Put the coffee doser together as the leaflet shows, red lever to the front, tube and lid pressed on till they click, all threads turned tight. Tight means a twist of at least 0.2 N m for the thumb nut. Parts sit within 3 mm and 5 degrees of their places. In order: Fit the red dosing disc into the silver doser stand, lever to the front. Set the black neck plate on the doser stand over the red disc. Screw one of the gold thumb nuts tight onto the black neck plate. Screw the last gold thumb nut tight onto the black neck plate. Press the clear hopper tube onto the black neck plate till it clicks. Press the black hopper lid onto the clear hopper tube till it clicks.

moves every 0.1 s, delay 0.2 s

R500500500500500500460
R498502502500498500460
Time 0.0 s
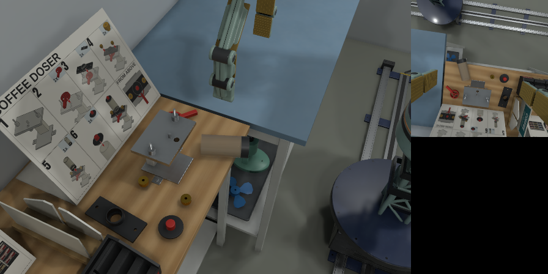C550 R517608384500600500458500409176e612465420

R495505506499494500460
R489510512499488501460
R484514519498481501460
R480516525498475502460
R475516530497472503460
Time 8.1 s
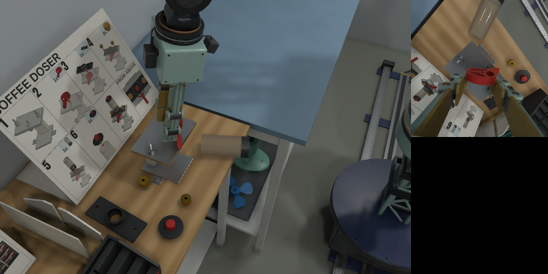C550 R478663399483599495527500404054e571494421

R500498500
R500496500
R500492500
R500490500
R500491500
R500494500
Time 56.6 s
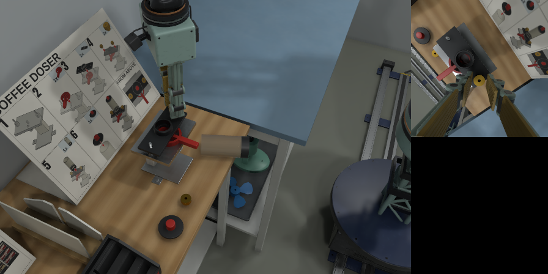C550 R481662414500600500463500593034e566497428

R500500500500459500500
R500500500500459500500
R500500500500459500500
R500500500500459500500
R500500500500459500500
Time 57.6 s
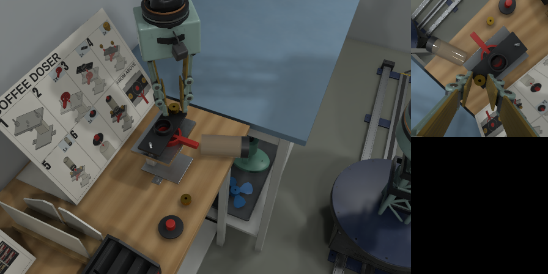C550 R481662414500600500405500468034e566497428

R500500500500459500500
R500500500500459500500
R500500500500460500500
R500500500500460500500
R500500500500459500500
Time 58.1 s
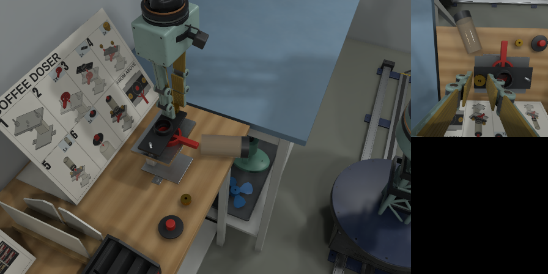C550 R481662414500600500454500411034e566497428

R500500500500459500500
R500500500500460500500
R500500500500460500500
R500500500500459500500
R500500500500459500500
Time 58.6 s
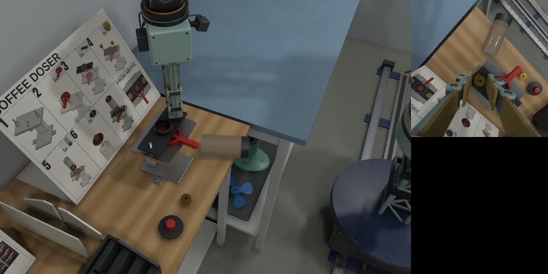C550 R481662414500600500527500404034e566497428

R500500500500460500500
R500499500500460500500
R500500500500459500500
R500501500500459500500
R500500500500459500500
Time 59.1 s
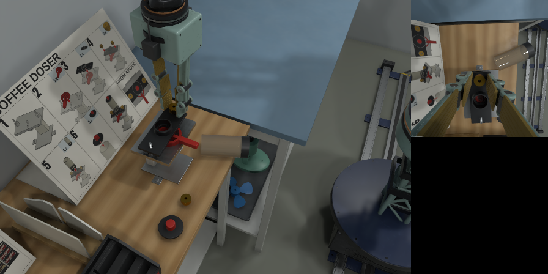C550 R481661414500600500586500449034e566497428

R500499500500459500500
R500500500500460500500
R500500500500460500500
R500500500500459500500
R500500500500459500500
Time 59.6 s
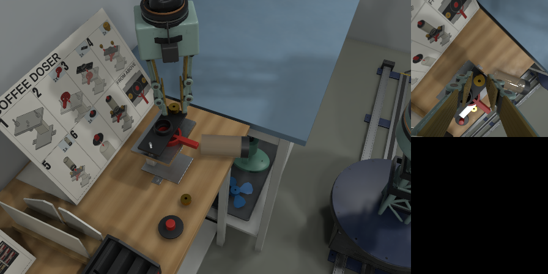C550 R481662414500600500597499523034e566497428

R500500500500459500500
R500500500500460500500
R500500500499460500500
R500500500499459500500
R500500500500464500500
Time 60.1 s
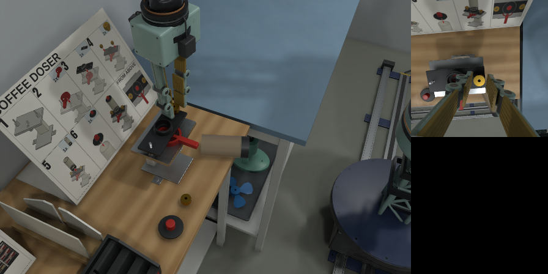C550 R481662414500600500555500584034e566497428

R500500500500480500500
R500500500500494500500
hold
R500500499500500500481
hold
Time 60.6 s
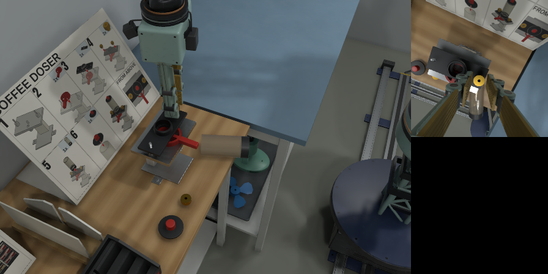C550 R481662414500600500516500599034e566497428

hold
hold
hold
hold
R500500500500505500500
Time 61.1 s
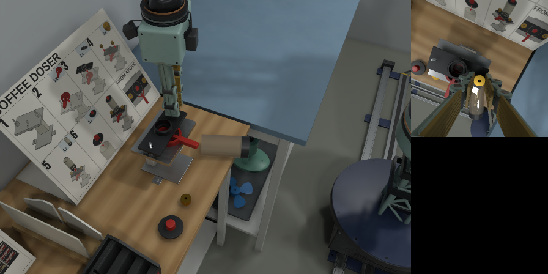C550 R481662414500600500516500599024e566497428

R500500500500521500500
R500500500500535500500
R500500500500540500500
R500500500500540500500
R500500500500541500500
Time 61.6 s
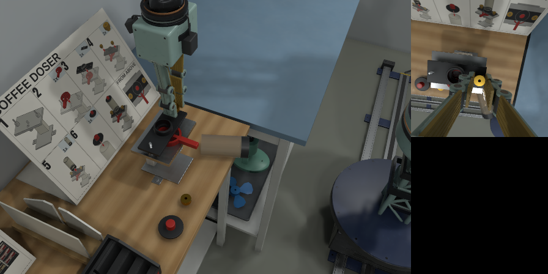C550 R481662414500600500550500587024e566497428

R500500500500541500500
R500500500500541500500
R500500500500541500500
R500500500500540500500
R500500500500541500500
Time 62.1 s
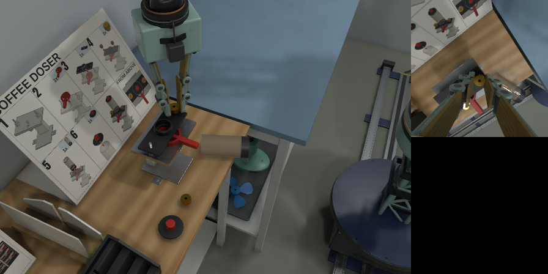C550 R481662414500600500596500528024e566497428

R500500500500541500500
R500500500500541500500
R500500500500540500500
R500500500500541500500
R500500500500541500500
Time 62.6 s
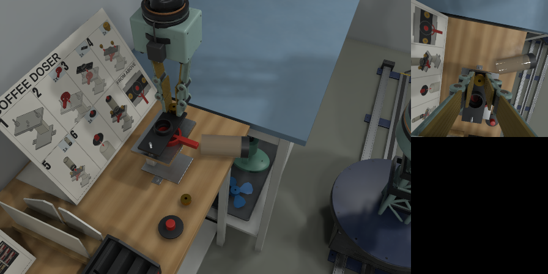C550 R481662414500600500589500455024e566497428

R500500500500541500500
R500500500500540500500
R500500500500541500500
R500500500500541500500
R500500500500541500500
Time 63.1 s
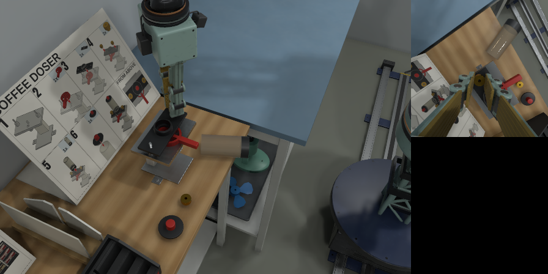C550 R481662414500600500533500406024e566497428

R500500500500541500500
R500500500500540500500
R500500501500540500500
R500500501500541500500
R500500500500541500500
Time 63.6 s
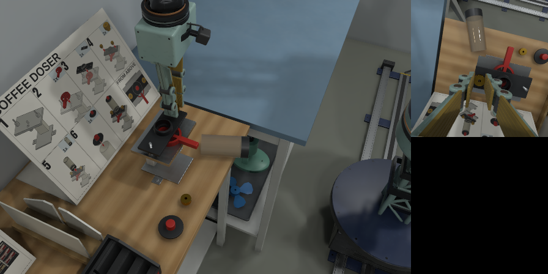C550 R481662414500600500459500409024e566497428

R500500500500541500500
R500500500500541500500
R500500501500540500500
R500500501500541500500
R500500501500541500500
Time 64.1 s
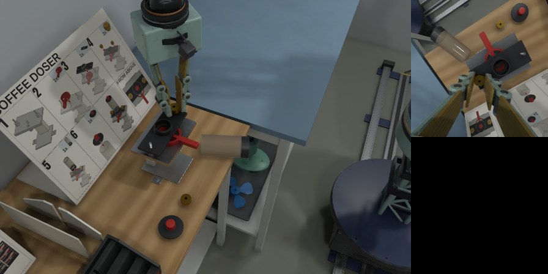C550 R481662414500600500407500463024e566497428

R500500500500541500500
R500500500500541500500
R500500500500541500500
R500500501500540500500
R500500501500540500500
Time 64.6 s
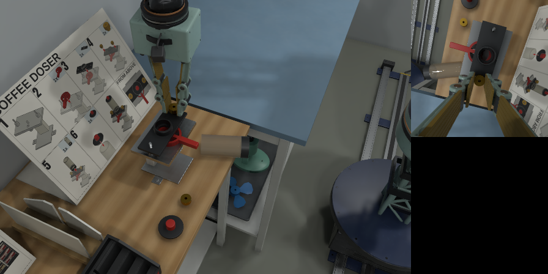C550 R481662414500600500407500537024e566497428

R500500501500541500500
R500500500500541500500
R500500500500533500510
R500500500500517500500
hold
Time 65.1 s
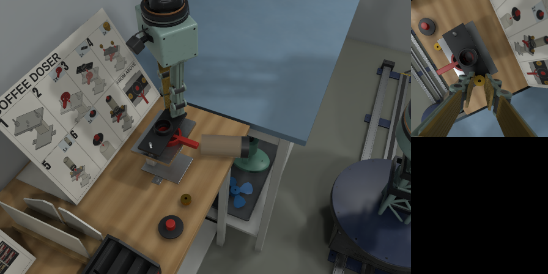C550 R481662414500600500457500590024e566497428

hold
hold
R500500500500500500500
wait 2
R500500500500483500500
R500500500500466500500
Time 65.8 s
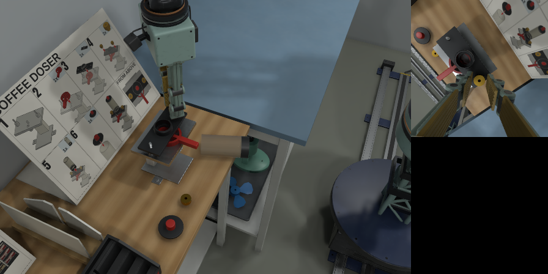C550 R481662414500600500465500594034e566497428

R500500500500459500500
R500500500500459500500
R500500500500459500500
R500500500500459500500
R500500500500459500500
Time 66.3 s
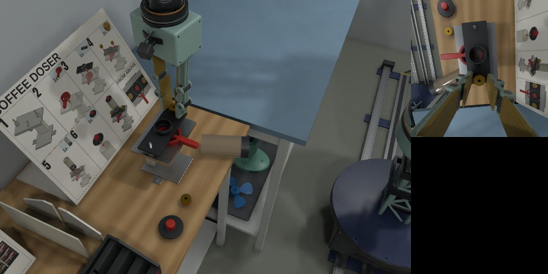C550 R481662414500600500417500556034e566497428

R500500500500460500500
R500500500500460500500
R500499500500459500500
R500499500500459500500
R500500500500459500500
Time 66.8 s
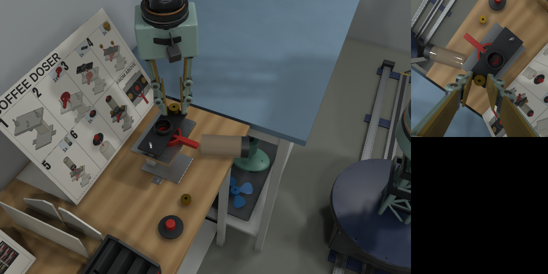C550 R481662414500600500401500483034e566497428

R500501500500459500500
R500500500500459500500
R500500500500460500500
R500500500500460500500
R500500500500459500500
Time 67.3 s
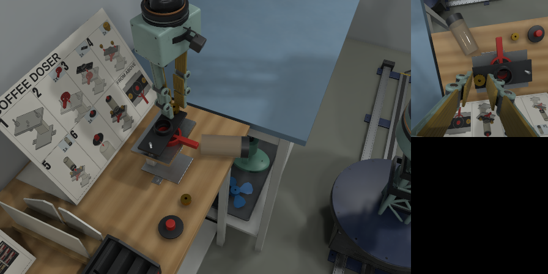C550 R481662414500600500441500420034e566497428

R500500500500459500500
R500500500500460500500
R500500500500460500500
R500500500500459500500
R500500500500459500500
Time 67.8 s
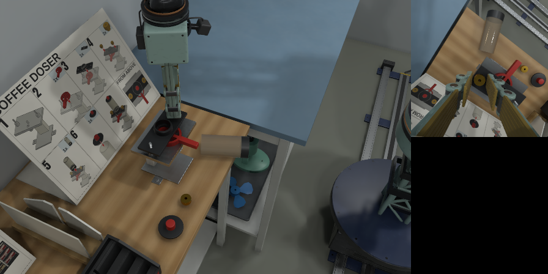C550 R481662414500600500512500401034e566497428

R500500500500459500500
R500500500500459500500
R500500500500459500500
R500500500500460500500
R500499500500460500500
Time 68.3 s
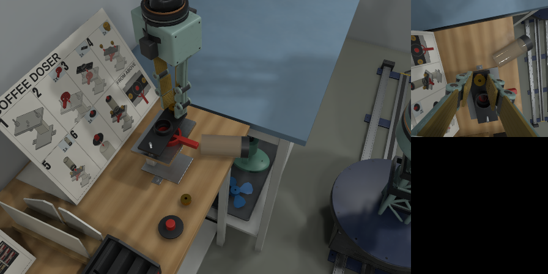C550 R481662414500600500578500437034e566497428

R500500500500459500500
R500500500500459500500
R500500500500459500500
R500500500500460500500
R500500500500460500500
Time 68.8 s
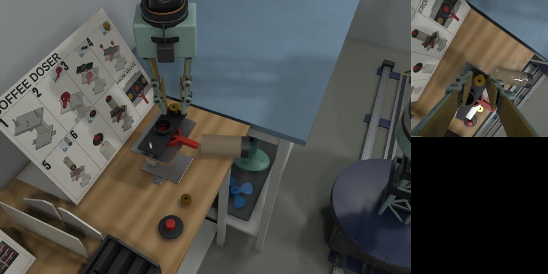C550 R481662414500600500600500508034e566497428

R500500500500459501500
R500500500500459501500
R500500500500459500500
R500500500500460500500
R500500500500460500500
